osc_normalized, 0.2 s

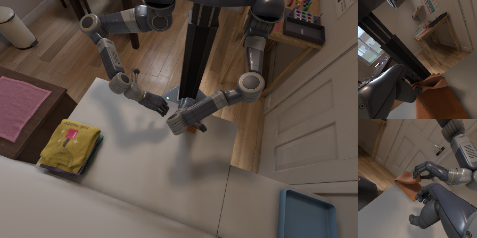R 367 -190 870, 2 17 -98, 10 98 17, 44, tips 15 17 124, 21 76 125, 4 76 125, -13 77 122, -27 80 109. L 355 -29 863, -26 9 -96, 91 -30 -28, 0, tips 16 -42 122, 21 -58 126, 4 -57 125, -13 -52 122, -27 -53 109. Base. Camera 753 -114 1615, -41 4 -91, -7 99 7

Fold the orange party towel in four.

[0.000, 0.000, 0.000, 0.000, 0.000, 0.000, 0.08, 0.000, 0.000, 0.000, 0.000, 0.000, 0.000, 0.000, 0.000, 0.000, 0.000, 0.000, 0.000, 0.000, 0.000, 0.000, 0.077, -0.016, -0.034, -0.015, -0.040, -0.025, 1.00, 0.000, 0.000, 0.000, 0.000, 0.000, 0.000, 0.000, 0.000, 0.000, 0.000, 0.000, 0.000, 0.000, 0.000, 0.000, 0.000, 0.000, 0.000]
